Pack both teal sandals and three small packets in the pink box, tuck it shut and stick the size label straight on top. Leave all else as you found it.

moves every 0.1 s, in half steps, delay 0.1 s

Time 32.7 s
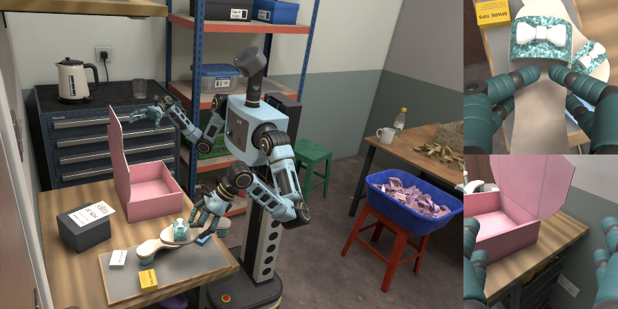C527 R409654615473514405405483525112t519434631i519566631m481566631r481434631e480697665 L483672464444582488480501598007t519515627i519492626m481467631r481532631e569677491

L416464628498560501500e447460458
L411472624497566503500e427466463
L406476621497570503500e408476472
L402482620499574504500t500500499e388488485
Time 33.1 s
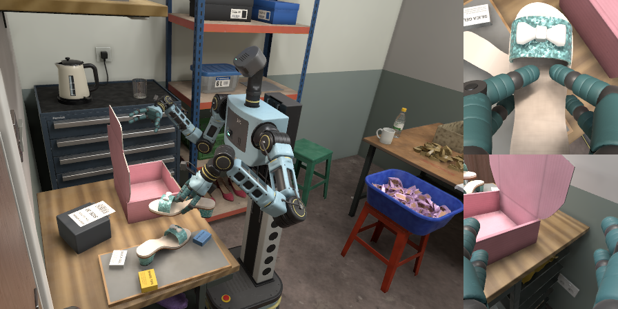C527 R409654615473515405405484525112t519434631i519566631m481566631r481434631e480697665 L468667486443582506514503599008t519515628i519491626m481467631r481532631e561670484

L398486619499576504500e371496501
L394492618498576506500e360498517
L391494615496572505500e358496531
L389498614496568505500e359490541
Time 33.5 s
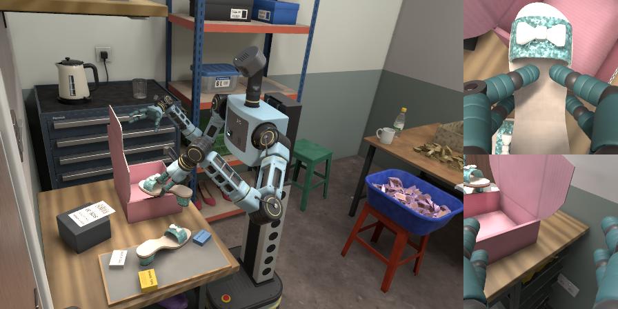C527 R408654615473515405405484525112t519434631i519566631m481566631r481434631e480697665 L448665509451581531559505581008t519515627i519491625m481467631r481532631e535668484

L387504612496564505500e365482551
L388512610499554504500e375480558
L392518603499542504500e391478563
L409524587499524504500e415484559
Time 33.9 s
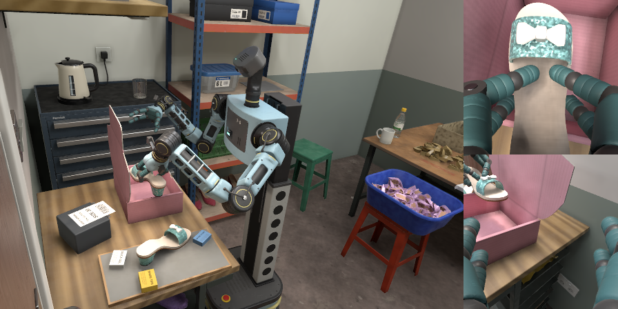C527 R408654615473515405405484525112t519434631i519566631m481566631r481434631e480697665 L429667527463581545582506557008t519515627i519491625m481467631r481532631e513665493

L427524567
L457518542
L482510520499500502500
L496502505
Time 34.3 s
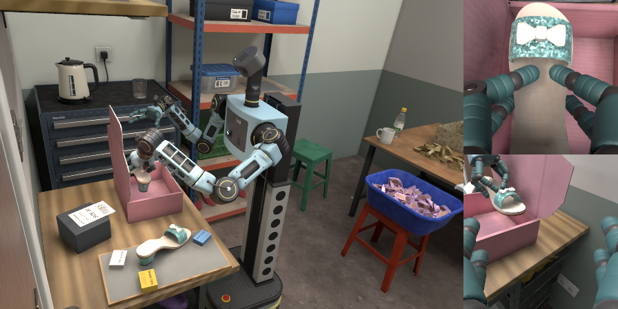C527 R408654616473514405405484525112t519434631i519566631m481566631r481434631e480697665 L419670536464581546585507553008t519515627i519491625m481467631r481532631e505663499

hold
L502498501
hold
hold
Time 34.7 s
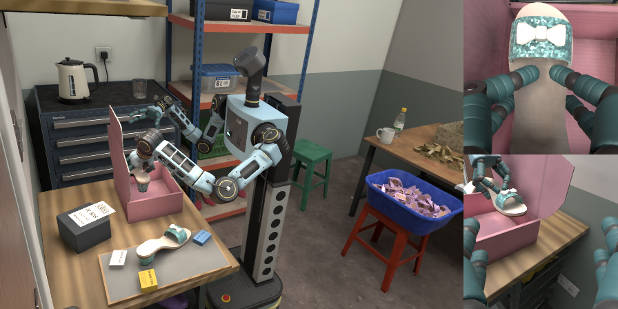C527 R408654615473514405405484525112t519434631i519566631m481566631r481434631e480697665 L419670536464581546585508553008t519515627i519491625m481467631r481532631e505663499

hold
hold
L502518499
L502540499
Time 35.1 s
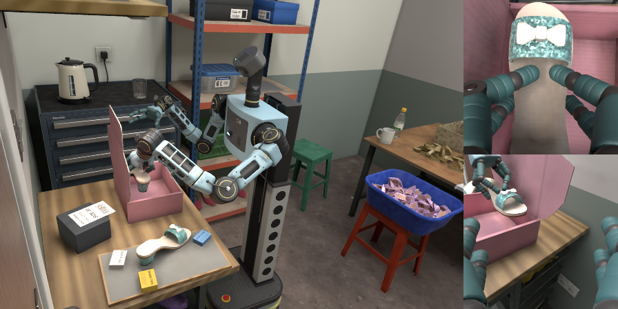C527 R408654615473514405405484525112t519434631i519566631m481566631r481434631e480697665 L419671536464581546585508553008t519515627i519491625m481467631r481532631e505664500

L504570499
L504590499
L504594499
L504586499
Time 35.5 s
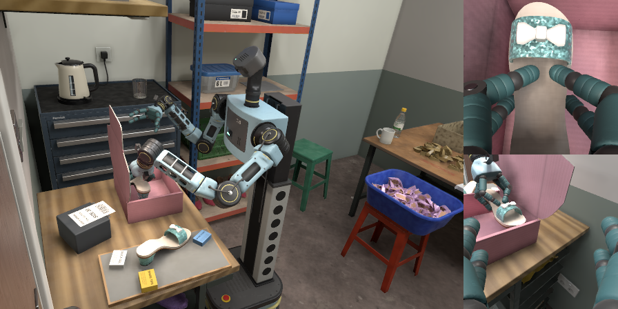C527 R408654615473515405405484525112t519434631i519566631m481566631r481434631e480697665 L419685536464581546585508553008t519515627i519491625m481467631r481532631e509669500

L504566499
L504548501e510520509
L502528501e504514509
L502514501
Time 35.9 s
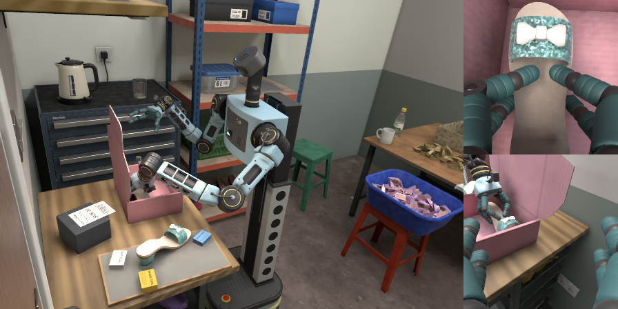C527 R408654615473515405405484525112t519434631i519566631m481566631r481434631e480697665 L419695536464581546585508553008t519515627i519491625m481467631r481532631e512673501

hold
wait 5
Lt500501501i500499501m500524494r500477494
L502492499t500508502i500490503m500515497r500486497
L502476499t500519504i500476506m500501500r500501500
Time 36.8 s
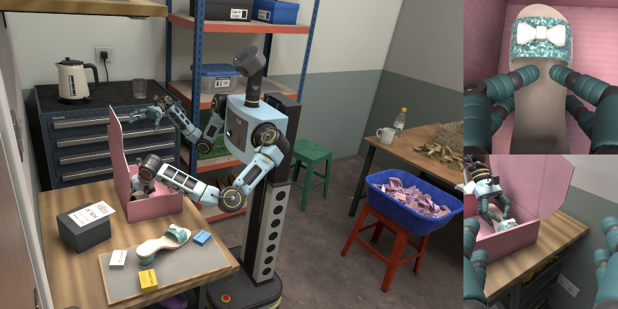C527 R408654615473514405405484525112t519434631i519566631m481566631r481434631e480697665 L419696536464581546585508553009t519516627i519491626m481467631r481532631e512674501

L505454495t500524503i500470505m500492500r500508500
L518430480500490500500m500491500r500509500
L534412460501474498500m500491500r500508500
L553406432503442497500m500496500r500504500e544490456
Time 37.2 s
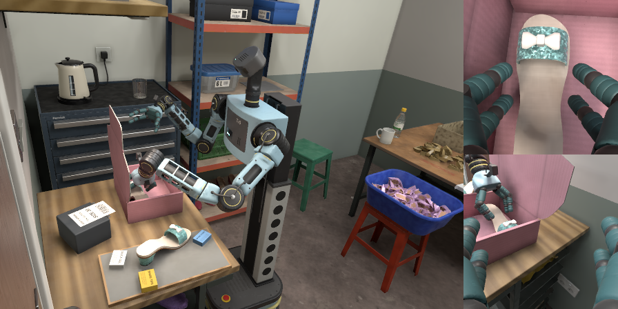C527 R408654615473514405405484525112t519434631i519566631m481566631r481434631e480697665 L421686533461581544581508557062t519540631i519462631m481460631r481540631e512671498

L565410410504416495500m500499500r500501500e559496452
L571426395505402495500e567498454
L570446391505400495500e563496460
L565468387504400493500e559498467
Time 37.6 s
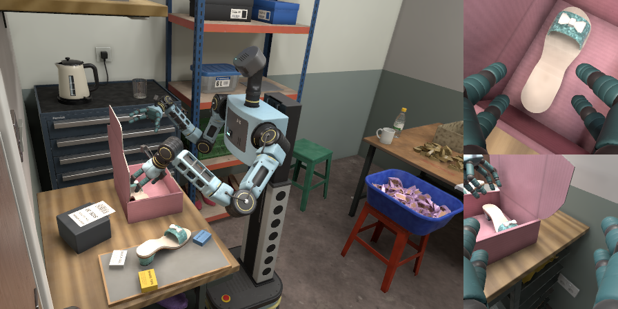C527 R409654615473514405405484525112t519434631i519566631m481566631r481434631e480697665 L432672517446581522543504590065t519541631i519460631m481459631r481541631e523670490

L561488386504400493500e553498473
L557506385504402493500e547502482
L553518384504402495500e544498483
L550528381504402495500e544484475
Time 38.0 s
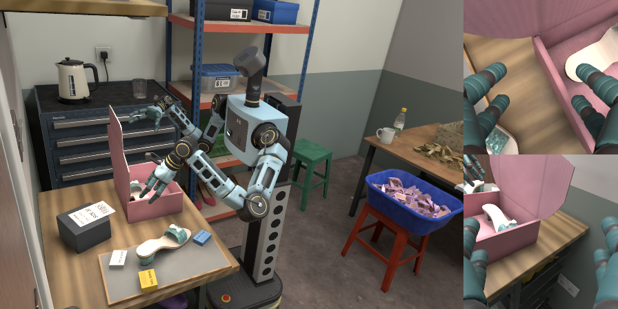C527 R409654615473514405404484525112t519434631i519566631m481566631r481434631e480697665 L440671499444583496493501600065t519541631i519460631m481459631r481541631e530670487

L549536377504402495500e545466467
L550540373504406493500e540460468
L548540372502412494500e533462472
L544534388502430494500e524474482
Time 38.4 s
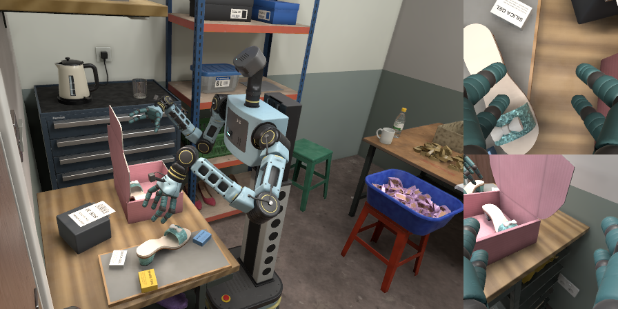C527 R409654615473515405405484525112t519434631i519566631m481566631r481434631e480697665 L450678474460586467436499576065t519541631i519460631m481459631r481541631e540664481

L536528408501448496500
L525516443501470498500
hold
hold
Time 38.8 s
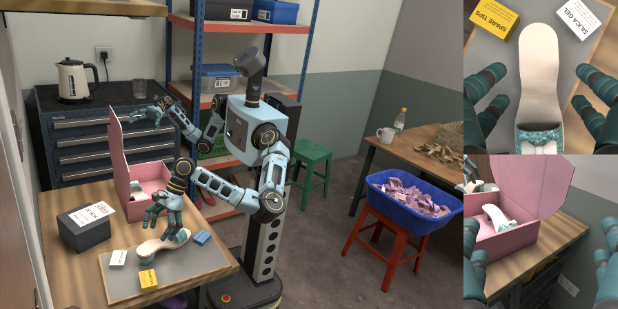C527 R409654615473515405405484525112t519434631i519566631m481566631r481434631e480697665 L455682462470587460419500559065t519541631i519460631m481459631r481541631e542663479

hold
hold
L499528504
L500556506
L500568506
